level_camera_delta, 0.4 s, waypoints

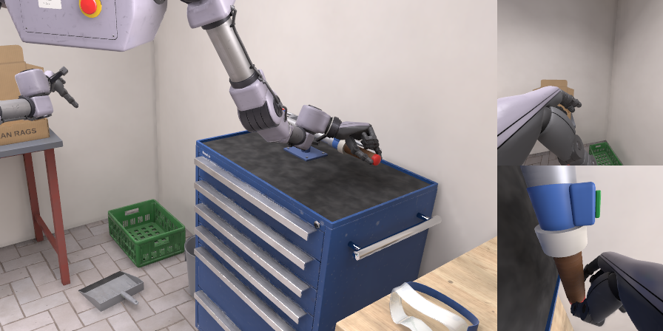R 398 548 1340, 56 61 -57, 82 -30 49, 13, tips 12 28 124, 22 67 126, 5 45 63, -12 43 56, -28 41 51. L -554 442 1510, 36 67 65, 61 36 -71, 96, tips 15 12 123, 26 -105 124, 5 -106 125, -16 -106 122, -40 -102 103. Base. Camera 638, 2 40 92, 100 -5 0

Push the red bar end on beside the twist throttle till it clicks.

R496499510486499521487t508537484i497463482m500500500r500500500l500500500 L499499502500500500500 B500500500
